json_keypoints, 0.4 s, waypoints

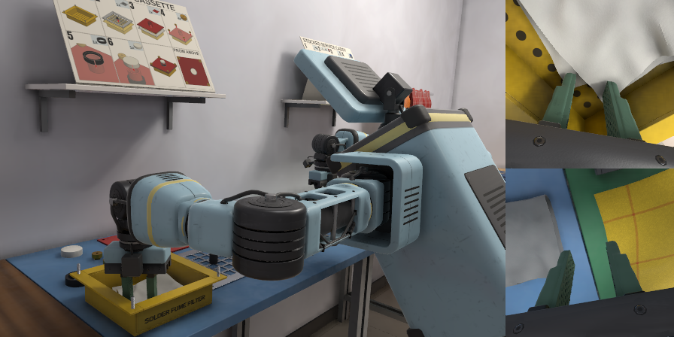R 459 -203 83, 0 -1 -100, 0 -100 1, 35. L 345 585 29, -3 -3 -100, -76 -65 5, 31. Base. Camera -293 997 410, 66 -74 -15, -74 -67 4
{"right": {"points": [459.1, -201.3, 203.3, 459.1, -175.0, 83.1, 459.2, -230.2, 83.6]}, "left": {"points": [349.7, 589.1, 148.9, 326.2, 568.9, 30.2, 364.7, 601.5, 27.8]}, "base": [0.0, 0.0, 0.000]}

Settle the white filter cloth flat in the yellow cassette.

{"right": {"points": [459.1, -201.4, 203.3, 459.0, -175.1, 83.1, 459.1, -230.2, 83.6]}, "left": {"points": [349.6, 589.2, 145.5, 326.2, 569.1, 26.8, 364.7, 601.8, 24.5]}, "base": [-0.1, 0.0, 0.000]}
